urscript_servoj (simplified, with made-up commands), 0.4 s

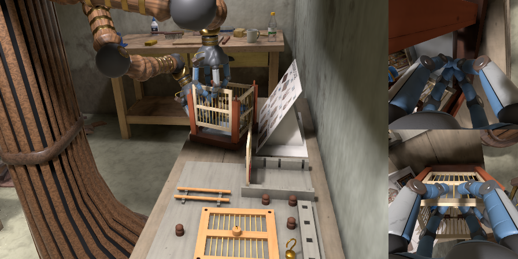R joints 14 78 -102 105 76 -82 -15, 537 97 235, -1 0 -100, -30 95 0, 29, tips 0 -25 179, 25 0 179, 0 24 179, -25 0 179. L joints -70 56 135 123 -6 -85 -58, 507 219 60, 46 -24 -86, -86 -36 -36, 0, tips 0 11 177, 14 2 179, 1 -9 177, -13 0 179. Torso joints 492. Camera 584 -1123 673, -9 89 -44, 100 7 -7
right: servoj([0.2504, 1.3664, -1.7818, 1.8286, 1.3189, -1.4288, -0.2591])
right: rq_move(217)
right: set_thumb([0.000, -0.025, 0.179])
right: set_index([0.025, 0.000, 0.179])
right: set_middle([0.000, 0.024, 0.179])
right: set_ring([-0.025, 0.000, 0.179])
left: servoj([-1.2281, 0.9856, 2.3537, 2.1396, -0.1086, -1.4825, -1.0146])
left: rq_move(255)
left: set_thumb([0.000, 0.011, 0.177])
left: set_index([0.014, 0.002, 0.179])
left: set_middle([0.001, -0.009, 0.177])
left: set_ring([-0.013, 0.000, 0.179])
set_torso([0.492])

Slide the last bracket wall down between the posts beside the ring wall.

right: servoj([0.2506, 1.3666, -1.7810, 1.8278, 1.3192, -1.4286, -0.2599])
right: rq_move(216)
right: set_middle([0.000, 0.025, 0.179])
left: servoj([-1.2276, 0.9798, 2.3595, 2.1231, -0.1030, -1.4698, -1.0165])
left: set_thumb([0.000, 0.011, 0.176])
left: set_index([0.010, 0.003, 0.176])
left: set_middle([0.000, -0.006, 0.176])
left: set_ring([-0.009, 0.000, 0.177])
